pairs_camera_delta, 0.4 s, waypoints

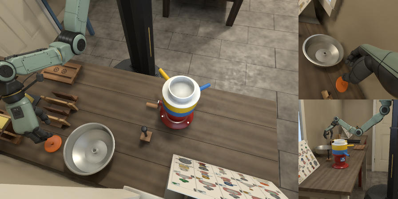R -415 116 709, 7 45 89, 26 85 -45, 36, tips 20 29 149, 31 84 150, 8 84 150, -13 48 80. Base. Camera 847, -6 -46 -88

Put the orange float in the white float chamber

position x=-66 y=+72 z=+100 rotation rx=+0.0 ry=+0.6 rz=+1.6 grip=+1 thumb thumb_x=+0 thumb_y=+0 thumb_z=+0 index index_x=+0 index_y=+0 index_z=+0 middle middle_x=+0 middle_y=+0 middle_z=+1 ring ring_x=+0 ring_y=+0 ring_z=+0
